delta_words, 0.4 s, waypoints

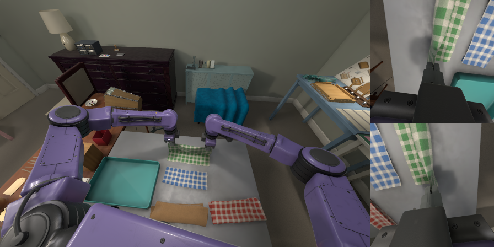R 130 622 365, 0 100 0, 15 0 99, 2. L -76 621 396, 0 100 0, -15 0 -99, 2. Base. Camera 730, 0 75 66, 100 0 0

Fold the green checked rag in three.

R right 3 down 31 away 16 tipaway 6 cw 1 tipright 1 close 2 L right 2 down 31 away 16 tipaway 6 close 2 B500500500
